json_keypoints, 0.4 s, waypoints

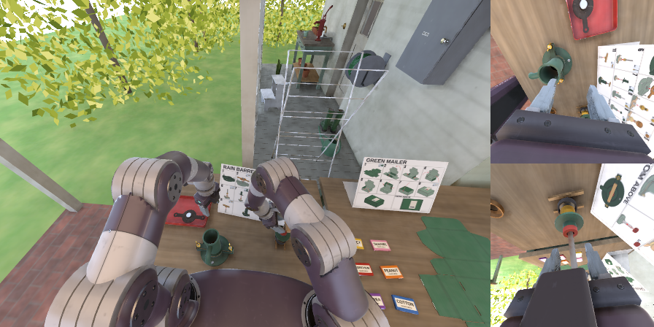R 394 -121 183, 0 -57 -82, 100 1 0, 50. L 391 185 301, 1 0 -100, 91 -41 0, 60. Base. Camera 22 9 959, 69 6 -72, 9 -100 0
{"right": {"points": [393.3, -52.2, 281.8, 359.1, -121.1, 183.4, 428.7, -120.6, 183.4]}, "left": {"points": [390.8, 184.5, 420.6, 427.7, 168.3, 300.7, 355.2, 201.1, 300.4]}, "base": [0.0, 0.0, 0.000]}

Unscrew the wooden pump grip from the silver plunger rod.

{"right": {"points": [392.4, -76.6, 246.4, 358.3, -145.4, 147.9, 427.9, -144.9, 148.0]}, "left": {"points": [391.2, 184.2, 420.4, 428.0, 168.1, 300.5, 355.5, 200.8, 300.3]}, "base": [0.1, 0.0, 0.000]}
